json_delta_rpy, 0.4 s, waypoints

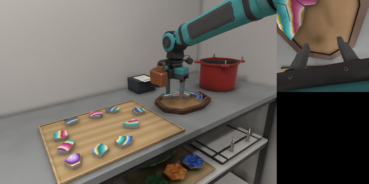R 560 -65 63, 0 -1 -100, -100 -8 0, 63. Camera 23 556 359, 74 -58 -33, -63 -78 -4

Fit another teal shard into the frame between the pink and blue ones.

{"arm": {"position": {"x": -36.4, "y": 169.9, "z": 0.2}, "rotation": {"roll": 0.4, "pitch": -0.2, "yaw": -13.6}}}
